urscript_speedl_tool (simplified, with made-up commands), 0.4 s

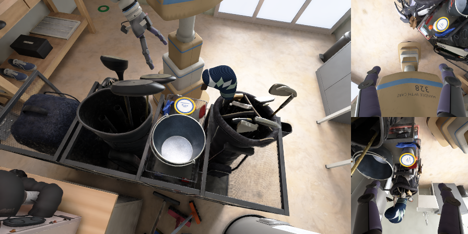R -56 455 507, 47 86 -19, 31 5 95, 126, tips 0 -74 146, 0 74 147. L 235 260 734, 0 100 0, -84 0 -54, 126, tips 0 75 146, 0 -74 147. Camera 1612, 2 90 44, 100 -3 0

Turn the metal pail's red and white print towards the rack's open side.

right: speedl(in_tool([-0.063, -0.049, 0.154, 0.15, -0.18, -0.66]), a=5)
right: rq_move(0)
right: set_thumb([0.000, 0.000, 0.000])
right: set_index([0.000, 0.000, 0.000])
left: speedl(in_tool([0.000, 0.001, 0.000, 0.00, 0.00, 0.00]), a=5)
left: rq_move(0)
left: set_thumb([0.000, 0.000, 0.000])
left: set_index([0.000, 0.000, 0.000])
